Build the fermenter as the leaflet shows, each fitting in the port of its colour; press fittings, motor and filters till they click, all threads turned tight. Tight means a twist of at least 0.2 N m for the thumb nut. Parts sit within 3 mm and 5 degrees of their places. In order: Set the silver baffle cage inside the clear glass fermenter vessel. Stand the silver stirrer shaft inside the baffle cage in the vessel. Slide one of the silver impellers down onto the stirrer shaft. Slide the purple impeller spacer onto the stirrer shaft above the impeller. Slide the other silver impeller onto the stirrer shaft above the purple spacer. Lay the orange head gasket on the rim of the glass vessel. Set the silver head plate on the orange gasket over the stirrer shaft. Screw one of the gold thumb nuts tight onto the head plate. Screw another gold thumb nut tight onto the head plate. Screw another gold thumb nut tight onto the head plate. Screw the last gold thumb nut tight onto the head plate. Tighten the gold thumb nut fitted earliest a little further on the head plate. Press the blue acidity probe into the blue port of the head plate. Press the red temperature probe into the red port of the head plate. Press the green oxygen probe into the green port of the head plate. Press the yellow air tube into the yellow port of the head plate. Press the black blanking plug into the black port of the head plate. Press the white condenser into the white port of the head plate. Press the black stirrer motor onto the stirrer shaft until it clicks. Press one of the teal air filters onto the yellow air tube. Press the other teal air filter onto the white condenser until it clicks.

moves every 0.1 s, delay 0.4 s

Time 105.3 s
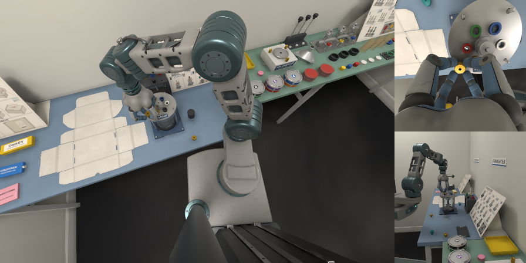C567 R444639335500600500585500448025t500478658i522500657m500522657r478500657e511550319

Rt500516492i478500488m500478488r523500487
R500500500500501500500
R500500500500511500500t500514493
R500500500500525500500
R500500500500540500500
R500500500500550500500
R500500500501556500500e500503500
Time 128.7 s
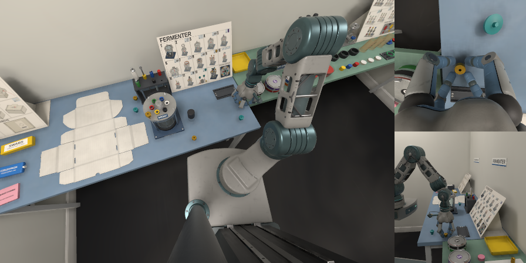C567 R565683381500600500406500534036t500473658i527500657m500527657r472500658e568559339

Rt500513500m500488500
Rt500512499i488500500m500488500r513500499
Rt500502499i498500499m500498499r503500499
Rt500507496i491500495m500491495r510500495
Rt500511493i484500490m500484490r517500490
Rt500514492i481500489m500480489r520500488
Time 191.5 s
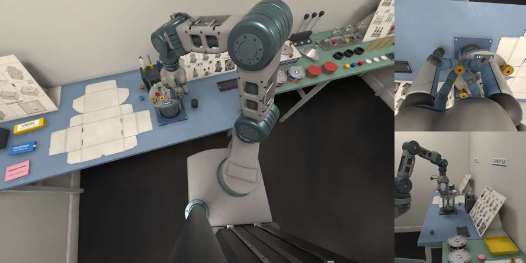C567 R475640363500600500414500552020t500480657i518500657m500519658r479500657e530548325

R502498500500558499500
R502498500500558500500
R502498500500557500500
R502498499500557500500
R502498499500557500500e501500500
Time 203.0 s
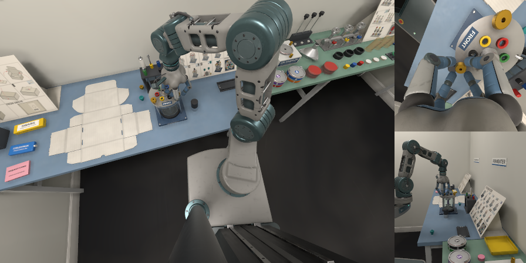C567 R475640363500600500476500597033t500474658i526500658m500526658r474500658e529547324

R500500500499439500500
R500500500500439500500
R500500500500439500500e504504501
R500499500500439500500
R501500500500440500500
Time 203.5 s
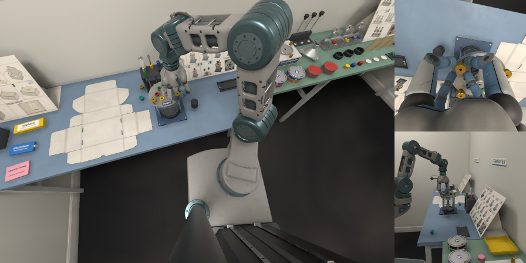C567 R475640363500600500402500522032t500474658i526500658m500526658r474500658e529547324

R500500500500440500500
R500500500500439500500
R500500500500439500500
R500500500500439500500
R499500500499439500500
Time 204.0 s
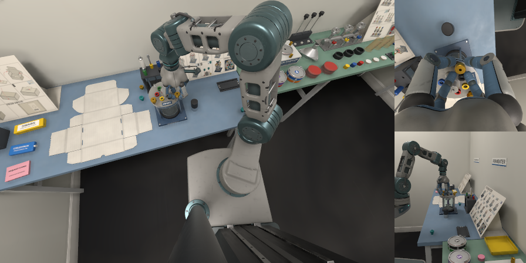C567 R475640363500600500437500423032t500474658i526500658m500526658r474500658e530549325

R500499500499444500500
R500500500500464501500
hold
R501500500500498500500
hold
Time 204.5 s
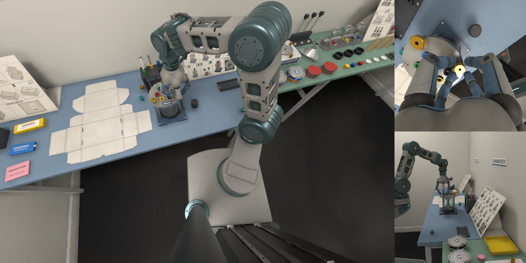C567 R475640363501600500541499409032t500474658i526500658m500526658r474500658e530549325

hold
Rt500506500i494500500m500495500r505500500
hold
Rt500506500i494500500m500494500r505500500
Rt500501500i494500500m500494500r506500500
Rt500501499i494500500m500494500r501500500
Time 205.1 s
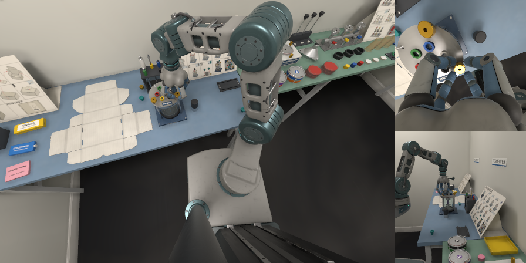C567 R475640363500600500559500420032t500474658i526500658m500526658r474500658e531549325

Rt500508497i492500496m500492496r509500496
Rt500514494i484500491m500484491r517500491
hold
R500500499500502500500t500512494i484500491
R500499499500514500500
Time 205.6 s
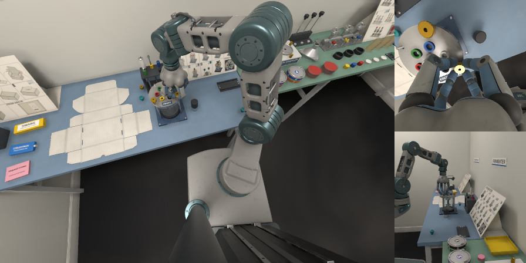C567 R475640363500600500559500419022t500479658i519500659m500520659r478500659e531549325

R500499499500528500500
R500500500500542500500t500513493i482500490m500483490r518500490
R500499500500552500500t500515493i480500489m500480489r520500489
R499499500501556500500t500516492i478500487m500478487r522500487
R499499500501557500500r522500488
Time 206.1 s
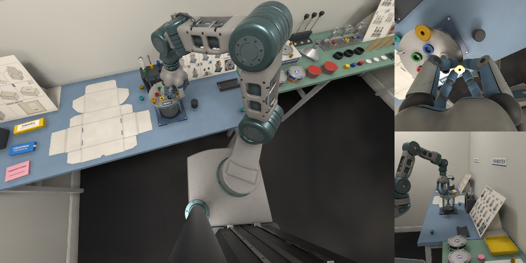C567 R475640363500600500548500412020t500480658i518500658m500519658r479500658e531549325

R499499500500557500500
R499499500500557500500e501503501
R500499501500557500500
R500499501500557500500
R500499501500557500500
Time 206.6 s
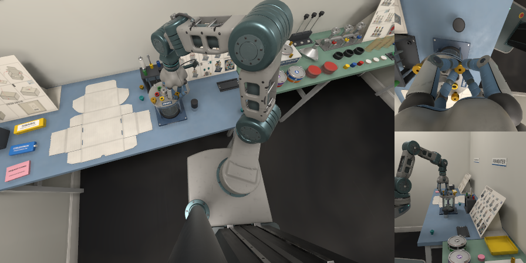C567 R475640363500600500456500410019t500481657i518500657m500519657r480500657e530548325

R500499501500558500500
R500499501500558500500
R500499501500557500500
R501499501501557500500
R501499501501557500500
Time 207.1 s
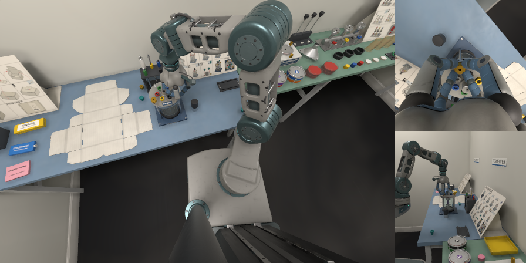C567 R475640363500600500400500492019t500481657i518500657m500519657r480500657e530548325

R501499501500557500500
R501499501500557500500
R501499500500558500500
R501499500500558500500
R501499500500557500500
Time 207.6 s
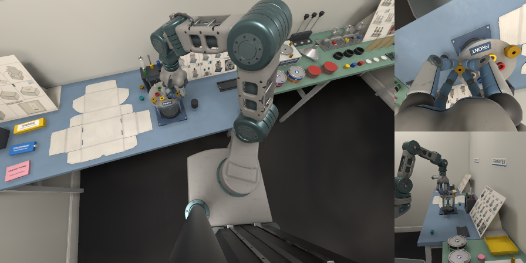C567 R475640363500600500443500582019t500481657i518500657m500519657r480500657e530547324

R501498500500557500500
R501498500501557500500
R501499499501557500500e501500499
R501499499500557500500
R501498499500557500500
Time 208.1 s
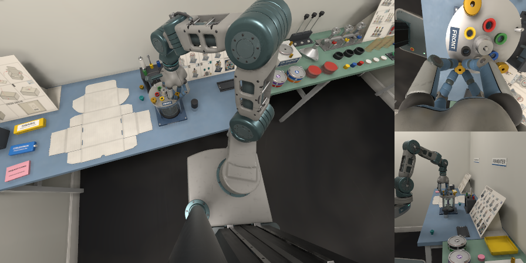C567 R475640363500600500542500591019t500481657i518500657m500519657r480500657e529547324

R501498499500557500500
R501498499500553500500
R500498499500534500500
hold
R500498499500502500500
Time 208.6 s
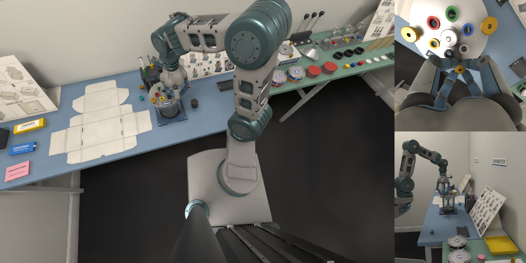C567 R475640363500600500600500510019t500481657i518500657m500519657r480500657e528546323

hold
hold
R500498499500496500500t500511495i483499491m500483492r517499492
R500498499500491500500t500504498i494500497m500494497r506500497
R500498499500479500500t500499500i501500500m500501500r499500500
R500498499500467500500t500497500i503500500m500503500r497500500
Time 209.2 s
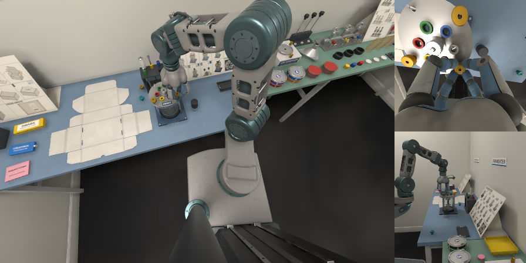C567 R475640363500600500595500469019t500481657i518500657m500519657r480500657e528546323

R500499499500455500500t500495500i505500500m500505500r495500500
R500499499500447500500t500495499i506500499m500506499r494500499
R500500500500444500500i506500499m500504500r497500500
R500500500500443500500t500499500i503500500
R500500500500443500500i501500500
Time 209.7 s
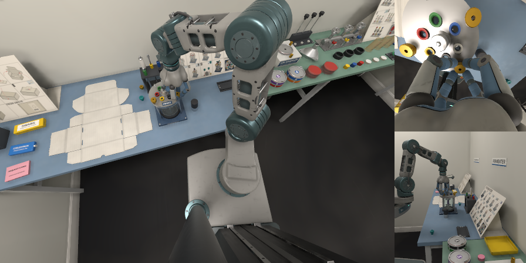C567 R475640363500600500600500497024t500479658i521500658m500521658r478500658e528546323

R500500500499443499500i499500500
R501500500499443499500i499500500
R500500500500443500500
R500500500500443501500
R500500500500443500500
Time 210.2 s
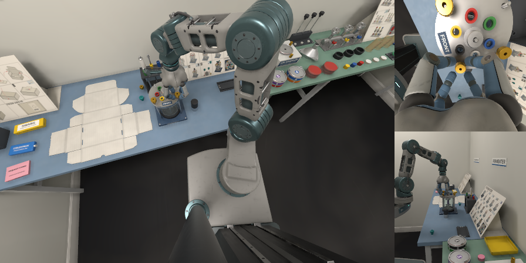C567 R475640363500600500556500583033t500474657i527500657m500526657r474500657e529546323

R500500501500443500500e503504503
R500500500500443500500
R501500500499443500500
R500500500500443500500
R499500500500444500500
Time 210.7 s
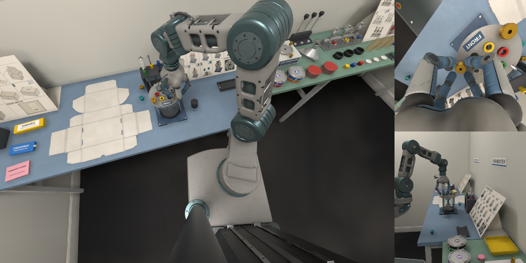C567 R475640363500600500457500590033t500474658i526500657m500526657r474500657e529547324

R501499500500444500500
R500499500500443500500
R500500500500443500500
R500500500500443500500
R500500500500443500500
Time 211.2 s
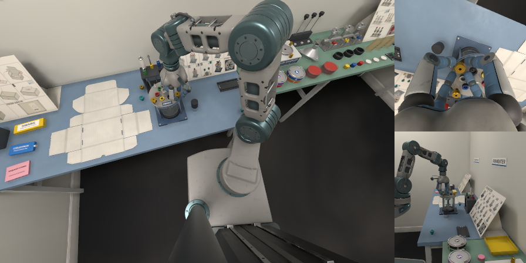C567 R475640363500600500400500509033t500474658i526500657m500526657r474500657e530548325

R500500500500443500500
R500500500500447500500
R500500500500466500500
hold
R500500500500498500500
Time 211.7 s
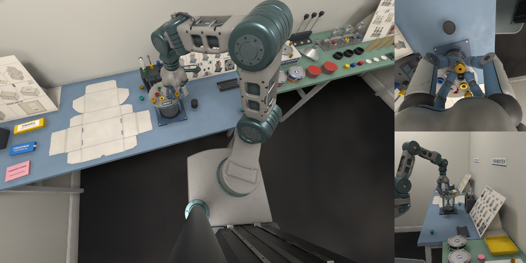C567 R475640363500600500442500419033t500474658i526500657m500526657r474500657e530548325

hold
hold
Rt500505500i495500500m500495500r505500500
hold
Rt500505500i495500500m500495500r505500500
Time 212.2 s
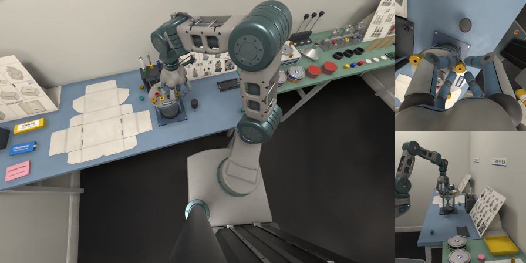C567 R475640363500600500489500401033t500474658i526500657m500526657r474500657e530549325

Rt500505500i495500500m500495500r505500500
Rt500501500i495500500m500495500r505500500
Rt500507497i491500496m500490496r509500496
Rt500521488i471500481m500470481r530500481
Rt500532478i455500463m500455463r545500463
R500500499500502500500t500535474i452500456m500452456r548500456
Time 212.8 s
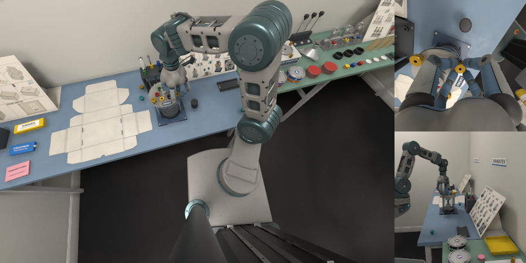C567 R475640363500600500489500401022t500480658i521500658m500521658r479500658e530549325

R500499499501514500500
R500499499501528500500i453500457r547500457
R500499500500544500500
R500499500500555500500
R500499500500560500500e501501500
R500499500500561500500
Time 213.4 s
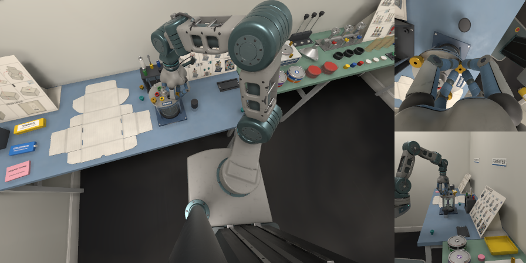C567 R475640363500600500481500402018t500482656i518500657m500519657r482500657e530548325

R500499500500562500500
R500499500500562500500
R500499500500561500500
R500499500500561500500
R500499500500561499500
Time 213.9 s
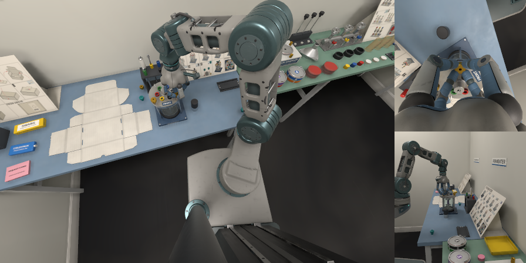C567 R475640363500600500409500459018t500482656i518500657m500519657r482500657e530548325

R500499500500562499500
R500499500500562500500
R501499500500561500500e502500500
R501499500500561500500
R501499500500560500500t500533476
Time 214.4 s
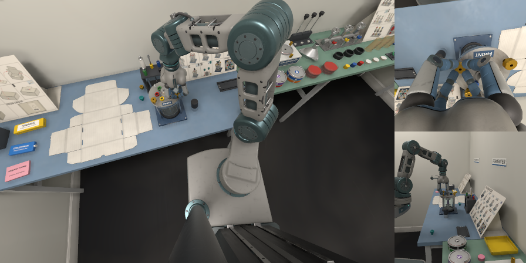C567 R475640363500600500423500564018t500482656i518500657m500519657r482500657e529547324

R501499500500551500500
R501499500500542500500
R501499500500538500500
R501499500500537500500
R501499500500536500500
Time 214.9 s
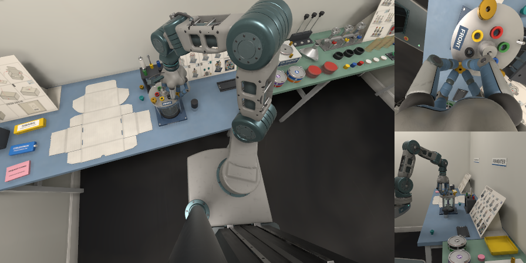C567 R475640363500600500523500597018t500482656i518500657m500519657r482500657e529547324

R501499500500536500500
R501499500500536500500
R501499500500537500500
R501499500500537500500
R501499500500535500500
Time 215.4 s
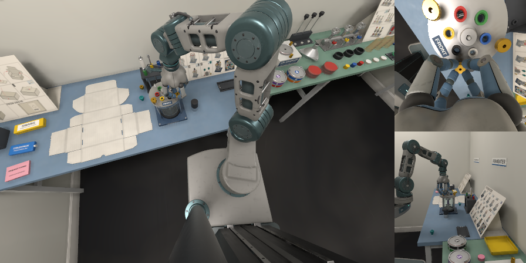C567 R475640363500600500581500559018t500482656i518500657m500518657r482500657e528546324

R501499500500522500500e502501501
R501499500500509500500
hold
hold
Rt500526484i461500471m500461470r539500471
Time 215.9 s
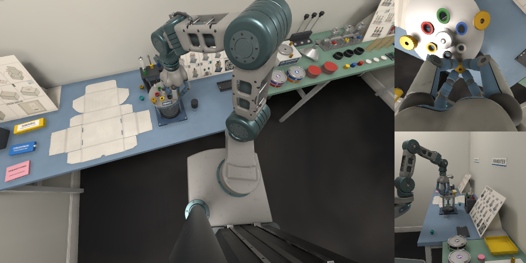C567 R475640363500600500600500498018t500482656i518500657m500518657r482500657e528546323

Rt500509495i485500492m500485492r515500492
R501498500t500499500i501500500m500501500r499500500
Rt500497500i503500500m500503500r497500500
Rt500496500i504500500m500504500r496500500
hold
hold
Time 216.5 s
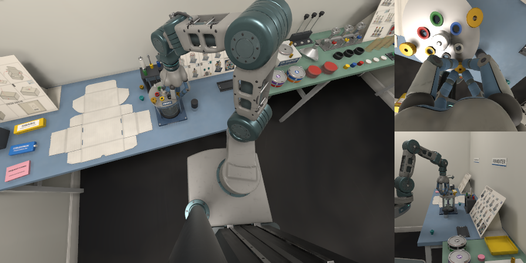C567 R475640363500600500600500492020t500481657i519500657m500519657r481500657e528546323

Ri502500500m500502500r499500500
Rt500499500i502500500m500502500r498500500
Rm500502500
R499498499t500498500
R500488499i501500500
R500477500
R500471500
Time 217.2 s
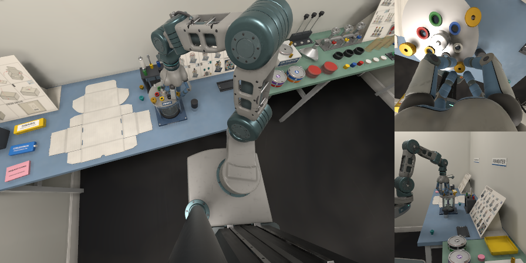C567 R475640363500600500600500491029t500476657i524500657m500524657r476500657e528546323

R500472500
R500482500
hold
hold
hold
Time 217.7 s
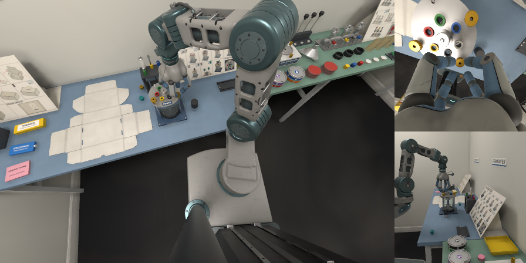C567 R475632363500600500600500491032t500474657i526500657m500525657r475500657e530545321

B503500504
B511500517
B522501536
R499501502 B532502557
R498500500 B539503571
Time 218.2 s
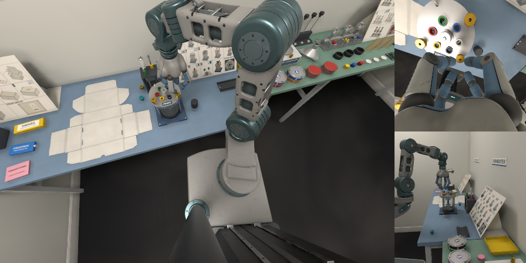C567 R475627363500600500600500491032t500474657i526500657m500525657r475500657e531545321

R498500499 B542504575
R499500500 B541504572
B536503561
B527503547
B517502530
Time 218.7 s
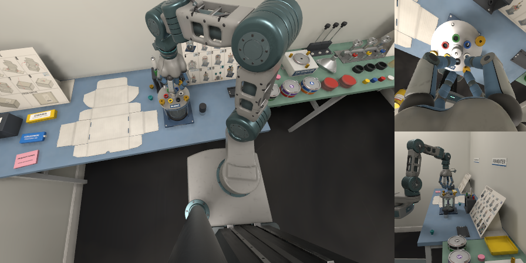C567 R475627363500600500600500491033t500474657i526500657m500525657r475500657e531545321

R501499499
R502499500
hold
hold
hold
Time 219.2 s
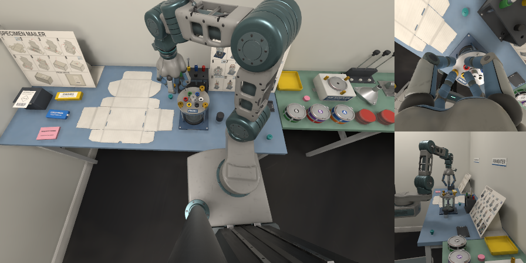C567 R475627362500600500600500491033t500474657i526500657m500525657r475500657e531545320

hold
hold
hold
R496500516500497500500t500499500i502500500m500502500r498500500 B500500500
R491500533500494500500
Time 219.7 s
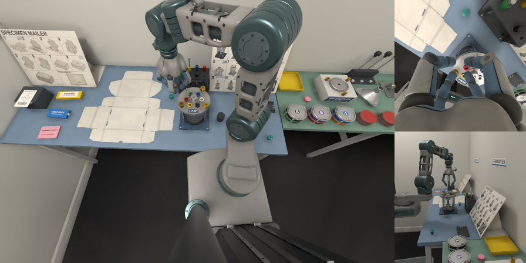C567 R475627363500600500600500491033t500474657i526500657m500525657r475500657e531545321

R486501548500491500500
R484502556500489500500
R483501560500487500500
R483501561501487500500
R483502561501487501500
